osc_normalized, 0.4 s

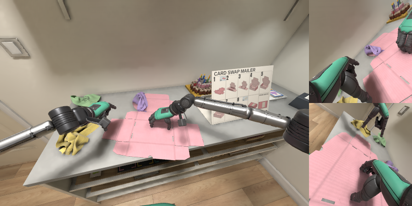R 487 -82 17, 2 1 -100, 29 96 1, 78, tips 15 0 125, 21 93 125, 4 93 126, -12 94 122, -27 95 107. L 504 167 98, 26 -6 -96, -93 25 -27, 72, tips 15 12 123, 15 -106 124, 6 -43 74, -10 -40 66, -21 -39 60. Base. Head -6 33. Camera 146 -9 490, 75 -8 -66, -10 -99 1

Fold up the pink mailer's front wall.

[0.201, 0.166, 0.000, -0.002, 0.002, 0.099, -0.60, 0.000, 0.000, 0.000, 0.000, 0.000, 0.000, 0.000, 0.000, 0.000, 0.000, 0.000, 0.000, 0.000, 0.000, 0.000, 0.000, 0.000, 0.000, 0.000, 0.000, 0.000, -0.49, 0.000, 0.000, 0.000, 0.000, 0.000, 0.000, 0.000, 0.000, 0.000, 0.000, 0.000, 0.000, 0.000, 0.000, 0.000, -0.172, 0.049, -0.110, 0.000, 0.000]
